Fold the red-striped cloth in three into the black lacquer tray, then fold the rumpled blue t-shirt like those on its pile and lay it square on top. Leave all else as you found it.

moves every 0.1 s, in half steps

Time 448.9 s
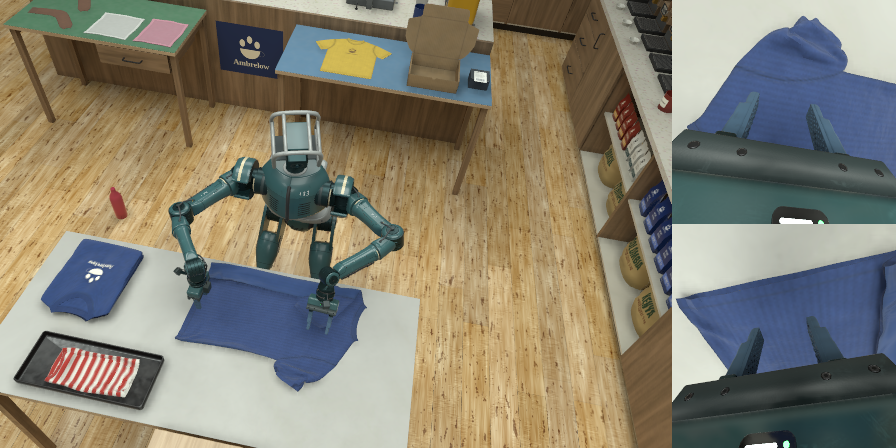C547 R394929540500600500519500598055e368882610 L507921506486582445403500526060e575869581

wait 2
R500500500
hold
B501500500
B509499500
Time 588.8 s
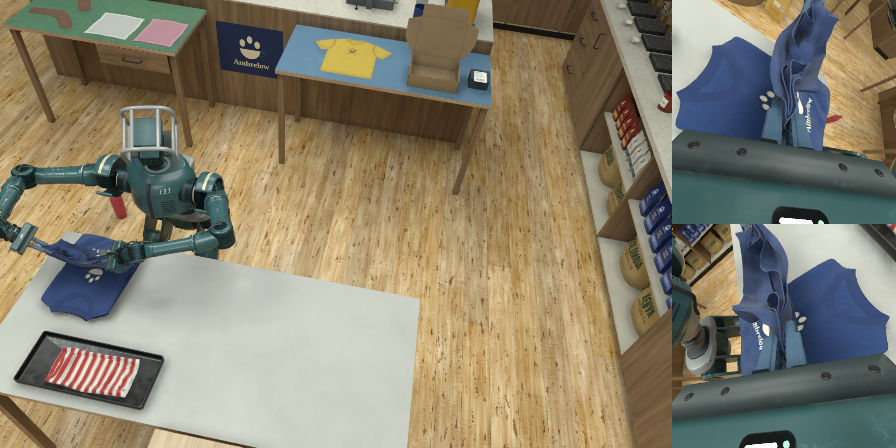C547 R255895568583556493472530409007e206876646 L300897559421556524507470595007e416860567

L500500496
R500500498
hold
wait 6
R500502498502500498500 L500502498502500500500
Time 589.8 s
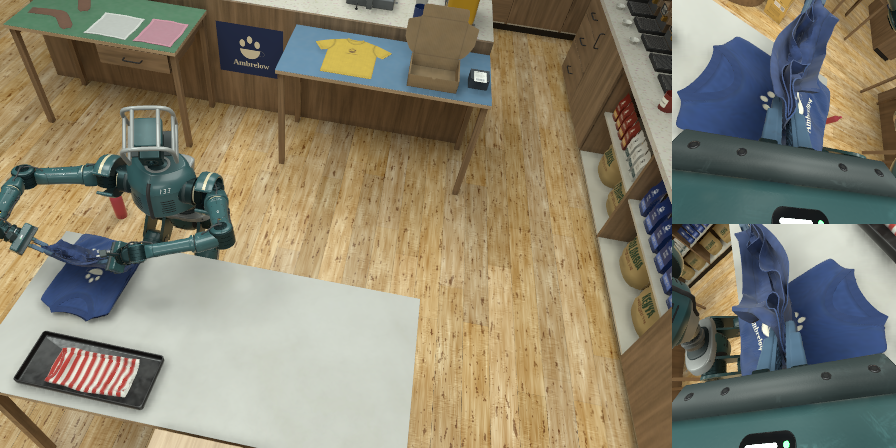C547 R255896567582556493472531409007e206876645 L300897559420556524506469595007e416861567

R498504496506502498500 L498506496504498498500
R499510492510504499500 L499510492508496497500
R497514488512504499500 L497514488512496497500
R495518484514504497500 L497518484514496497500
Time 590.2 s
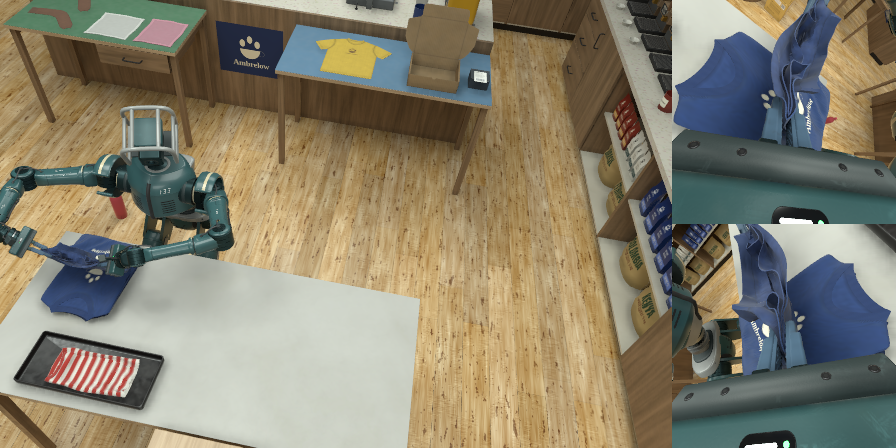C547 R254898565583556495470538412007e206876643 L300899557421556525503463593007e415862567

R495522482516506497500 L495520482516494497500
R497526482518506497500 L496522480518494495500
R496526480520506498500 L496526478520494496500
R496526478522508498500 L496528478522492496500
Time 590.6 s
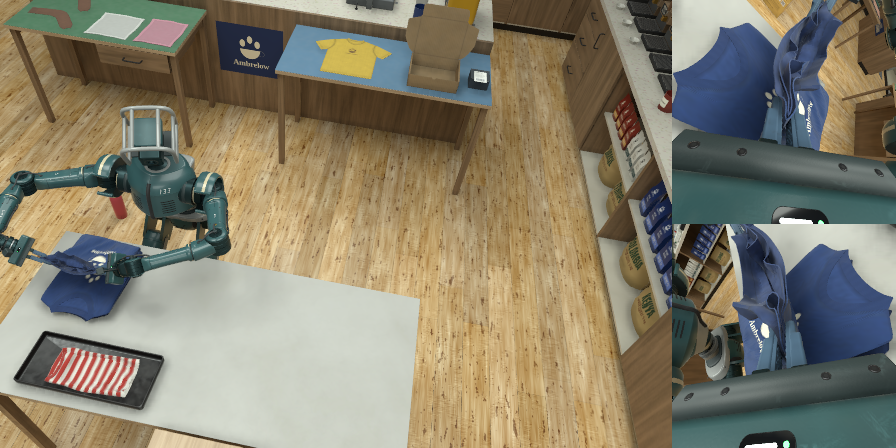C547 R254903561584554499468549419007e208877637 L299904553421554529499452588007e412867565

R496526478522508498500 L496526478523492494500
R496526480522508498500 L496524478521492494500
R496526480522508498500 L496526480520494496500
R497524482520506498500 L498524480520494496500
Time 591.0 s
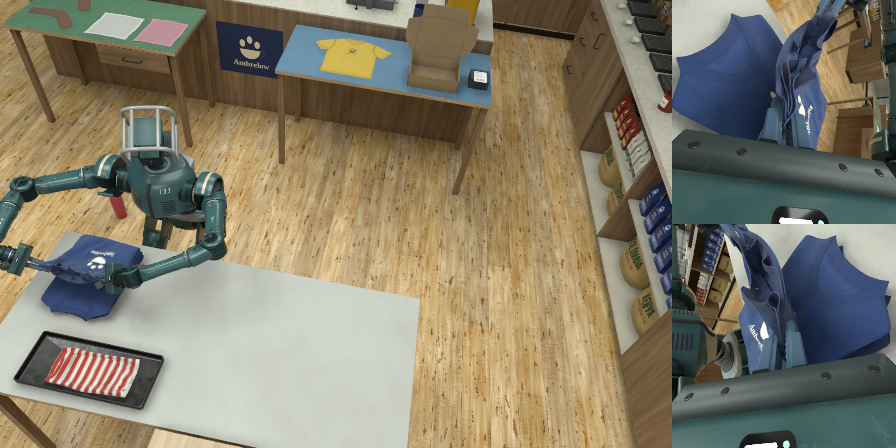C547 R253909556585552504464563431007e210878630 L298910548422552534492437577007e408871563

R497524482518506497500 L497522482518494495500
R497522484516506499500 L497520486516494495500
R497520488516506499500 L497520486516494495500
R497520488518504499500 L497520486516494495500
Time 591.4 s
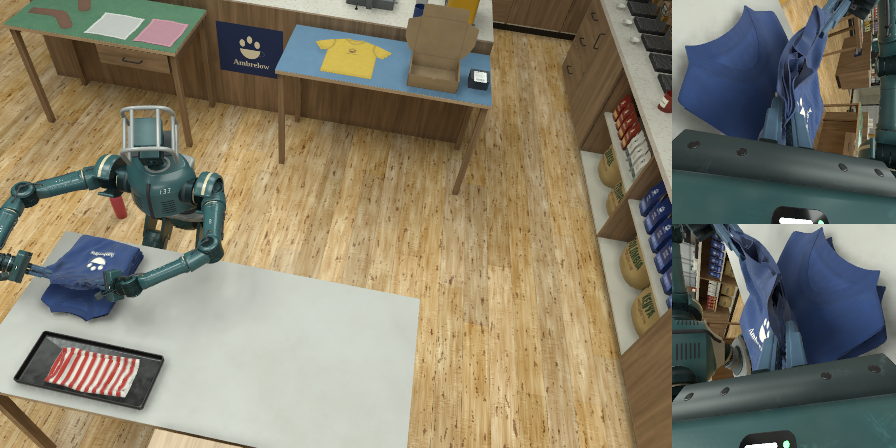C547 R252914553586551507462572441007e213880624 L297915544422551537486428568007e405875562

R497520488518504499500 L497520488517496493500
R497518488516504499500 L497520488517496493500
R497518490516504499500 L497518490514496495500
R497518488516504499500 L499518490514496495500
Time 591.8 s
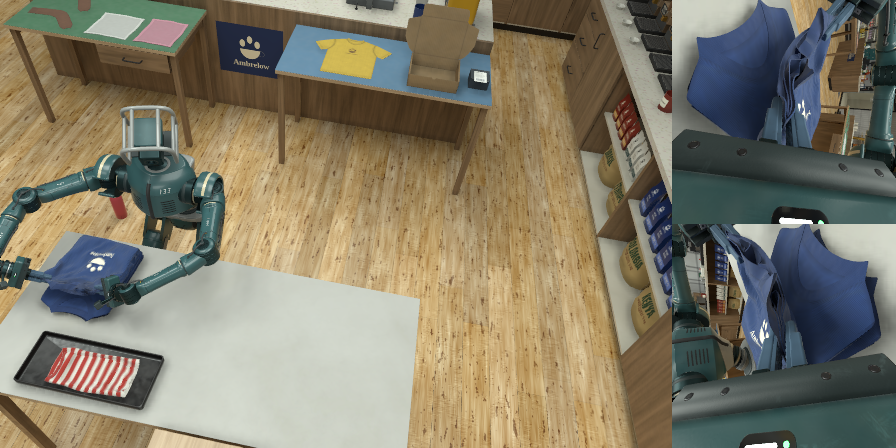C547 R251917551586550510461578450007e216882619 L297918542423550540482422560007e401878562

R499518488516504499500 L499518488516496495500
R499518490514504499500 L497518488514496495500
R499518492514504499500 L497518490512496495500
R499514492514504499500 L499514492512496495500
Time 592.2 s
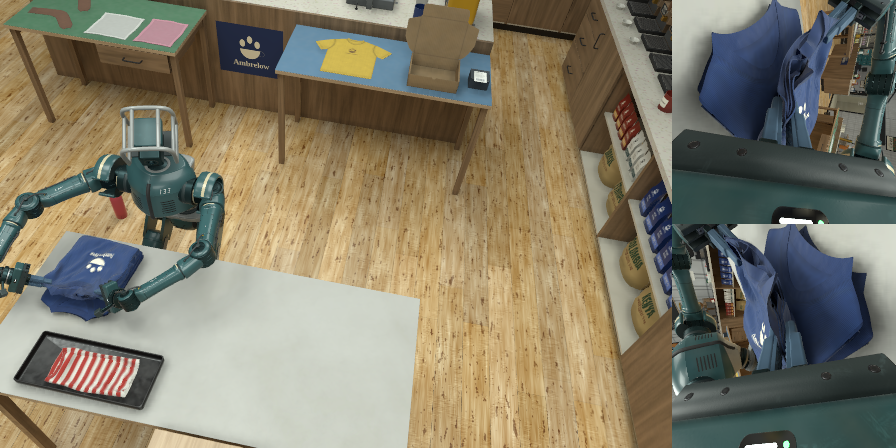C547 R251921548587548513461583460007e219884613 L296922540424548544477417551007e397882561

R499514492512504501500 L499514492512496497500e484504499
R499514492510504501500 L499514492510498497500e482504501
R498514494510502499500 L498514494508498497500
R498514494510502499500 L498514494508496497500
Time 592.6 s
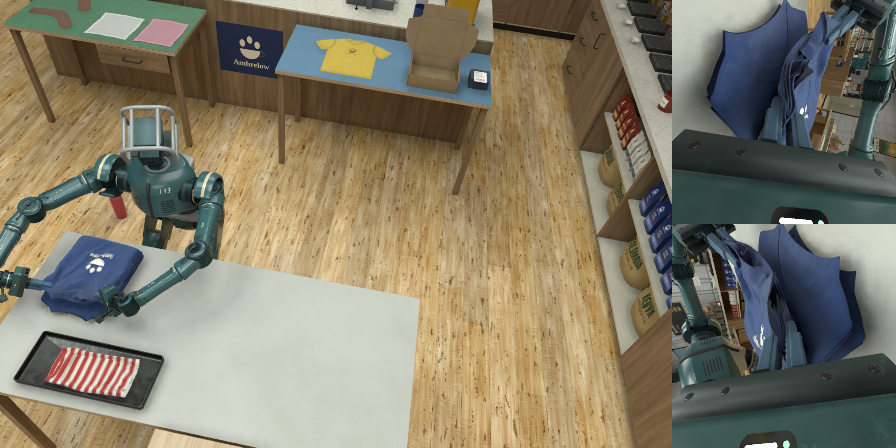C547 R251924547587546516460586469007e223886610 L296926538424546546474414544007e393883561

R498516494510502499500 L499514492510498499500
R498514494508502499500 L499514492508498499500
R498512494508502499500 L498514494508498497500
R498510496508502501500 L500510494508498497500
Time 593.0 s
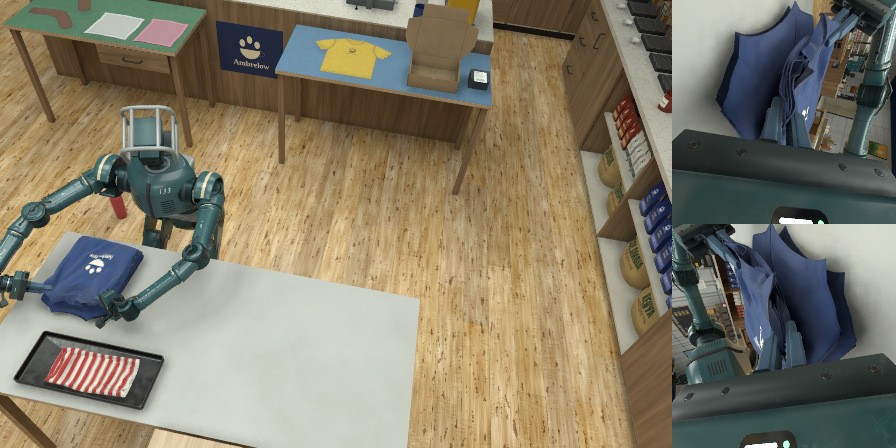C547 R250927545588544517460588475007e227888605 L296929537424545548472412538007e390886562

R500510496506502500500 L500508496506498498500
R500506496 L500506498
R500502496504500500500 L498504498502498500500
hold
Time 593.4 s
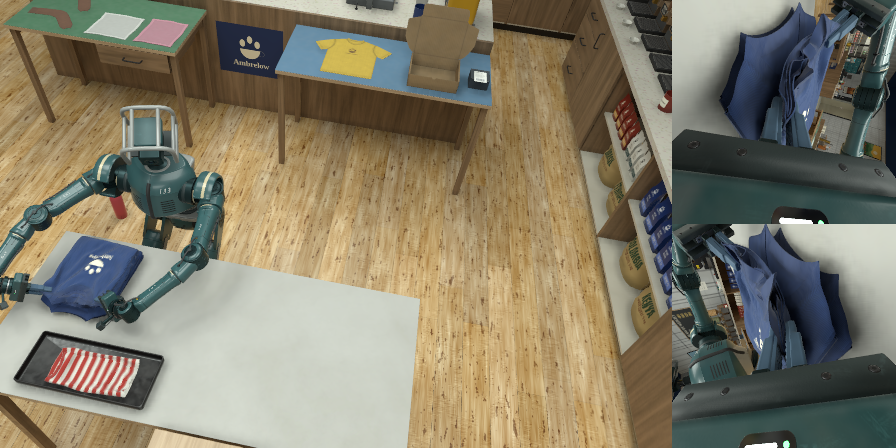C547 R250928544588544518460589478007e229890603 L295930536424544548471411535007e389887562

R500502500
R498502500500502498500
R500500500
hold
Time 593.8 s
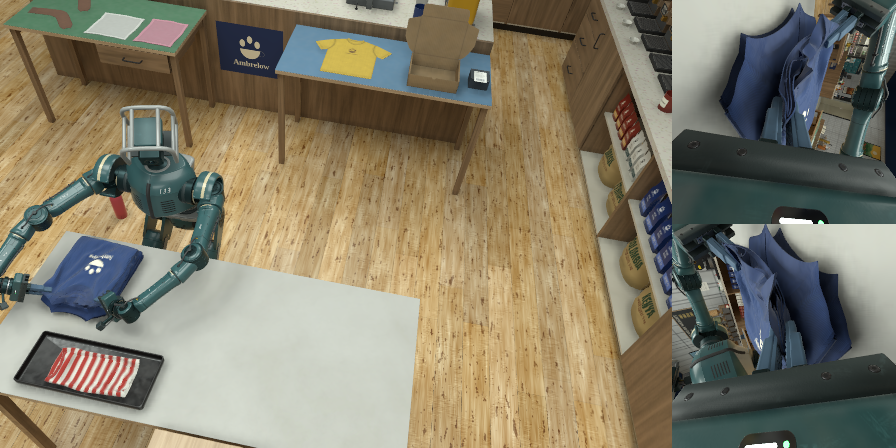C547 R250929545588543518461589478007e229890603 L295930536424544548471411535007e389888562

hold
hold
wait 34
R500500500500500500510 L500502500502500498510
R500502500500500500506 L500502500502500498506
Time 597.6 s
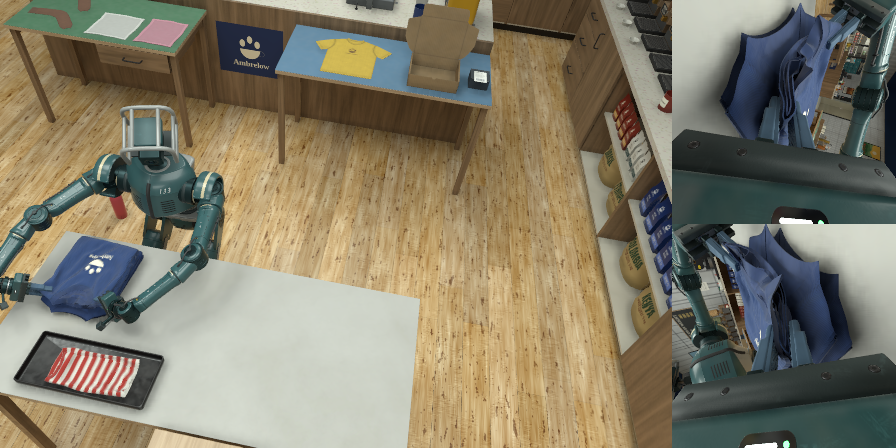C547 R250929545588544518461589478017e229890603 L295930536424544548470411535016e389887562

R498502500502500500504 L500502500502500500508
hold
R500502500502502502509 L500500500500500498512
L500500500502500498500
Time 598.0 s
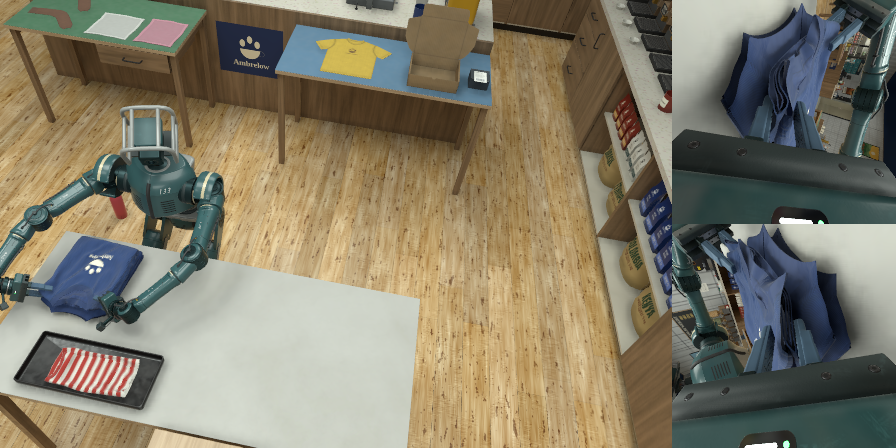C547 R250929544588544518460589479026e230890603 L295930536424544548470411534026e388888562

R500500500502502500506 L500500500502498498506
L500502500
R500502500502500500500
R498502500502502502500 L502502500502498498500
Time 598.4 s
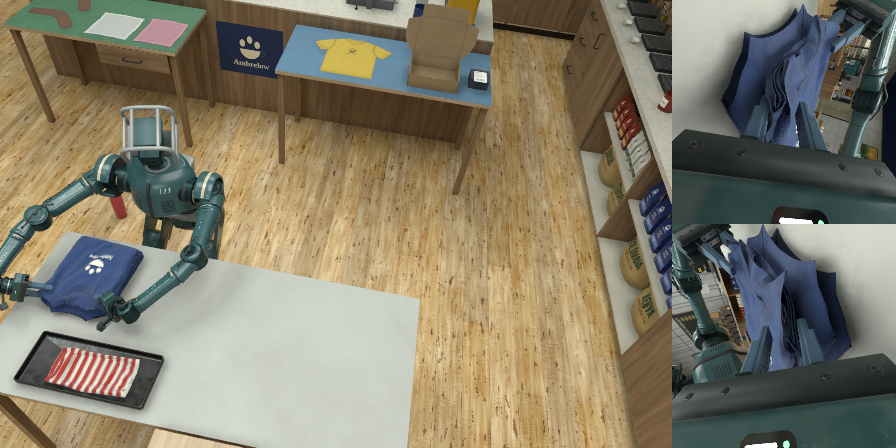C547 R250929545588544518459589481032e229890603 L295930536424544548469411533032e388888562

R496502500 L504500500
R492500501502504502500 L508500499500496498500
R488500501502504502500 L510500497500496498500
R484500503502504504500 L514500497500496496500
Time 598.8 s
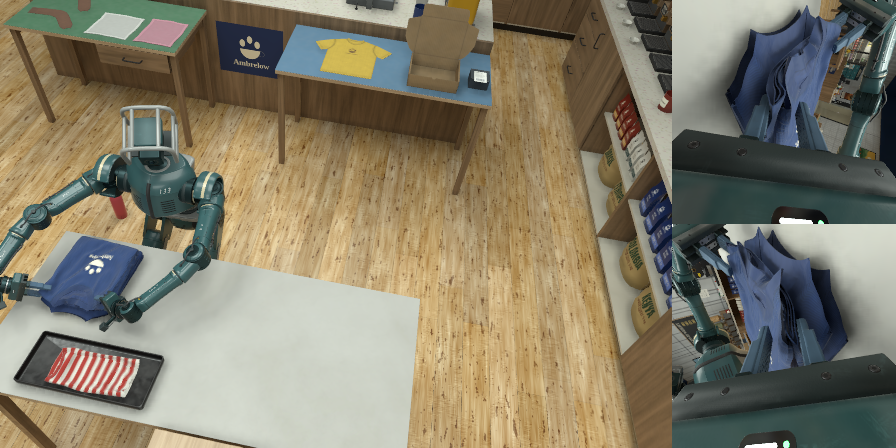C547 R248929545588545516457589483032e228890604 L297930536424545546467411531032e391887562

R484500503502506504500 L514498495500494496503
R482500503500506502500 L516498495500494496500
R482498503500506502500 L518498497500496496500
R482498503502504504500 L518500495500496496500
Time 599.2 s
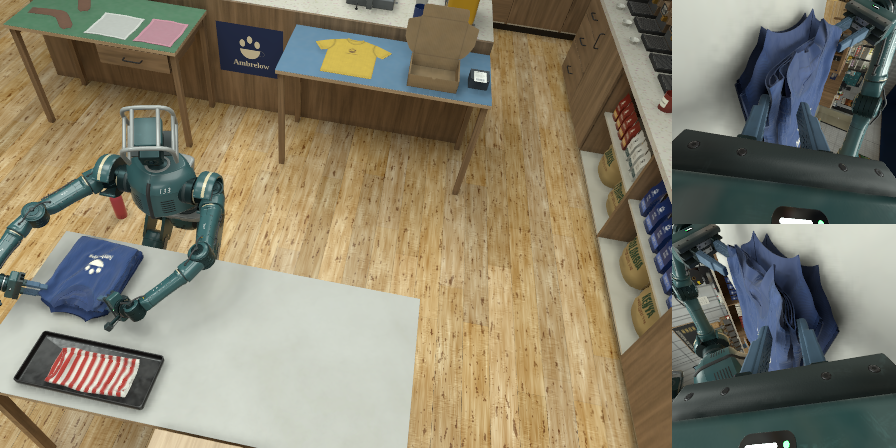C547 R244929545587547512454588486032e226889606 L301930535423548543462412530035e396885561

R482498503502504504503 L516500497500494496500
R484500503502504504500 L516500497498494496500
R482498505500506504500 L518498497498496498500
R482498505500506504500 L520496496498496498500
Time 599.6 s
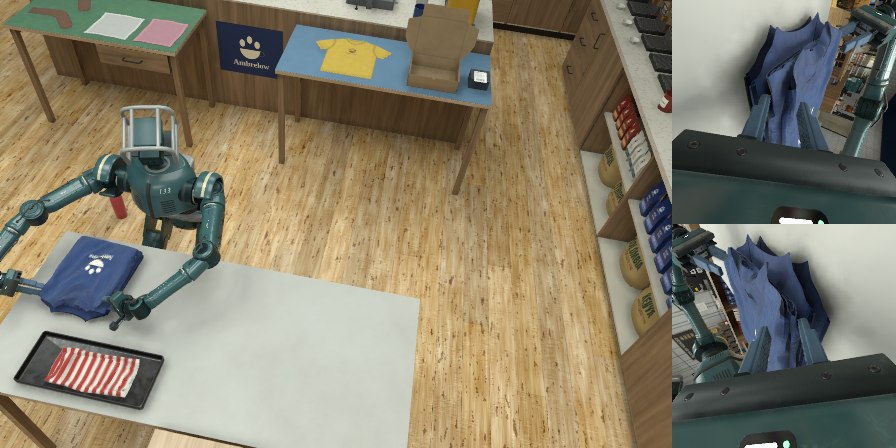C547 R240929546586550509451586488035e225888608 L305930534423550540459413529035e400883561

R480498504500506504500 L522496496498494496500
R478498504500506504500 L522498496498494496500
R478496504500506504500 L520498498498494496500
R480496504500506504500 L518496497498494496500
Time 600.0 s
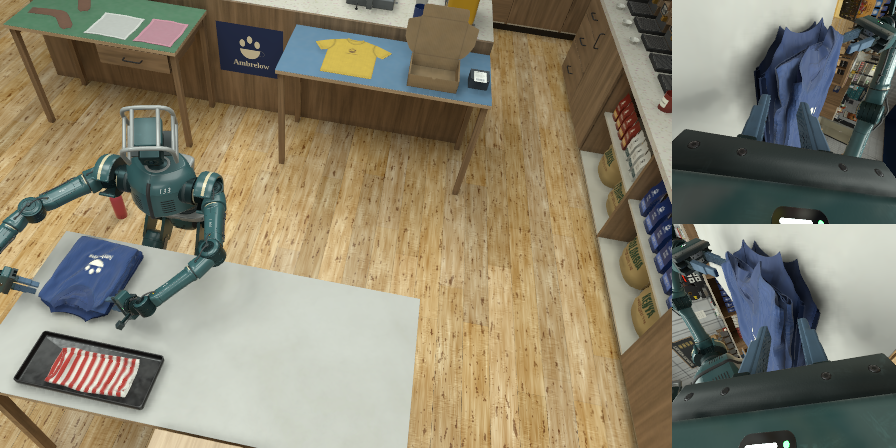C547 R236928547585553505448585490035e222887610 L310929533423553535455415528035e406880562

R484496505500504504500 L518496499498496496500
R488498503500502504500 L514500497
R494500502500502502500 L508500499498498498500
hold
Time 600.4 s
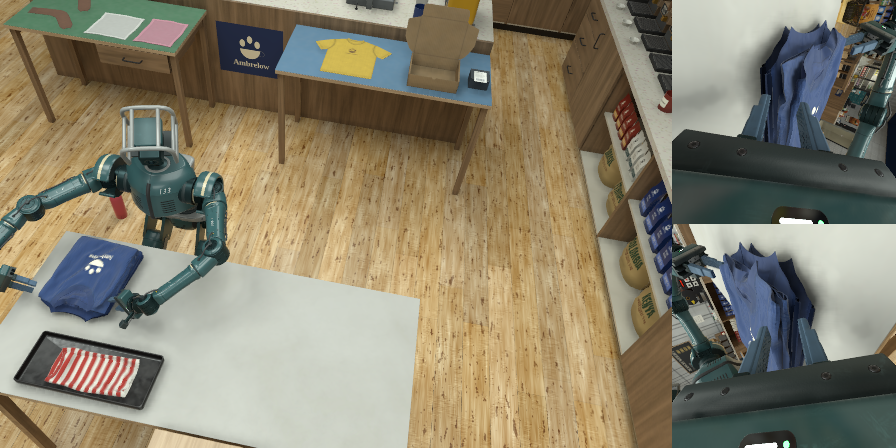C547 R234928548584554504446584491035e221886612 L312929533423555533453417528035e409879563

R498500500 L500498500500500500500
hold
hold
R500498502498500500504 L502498502498500500505
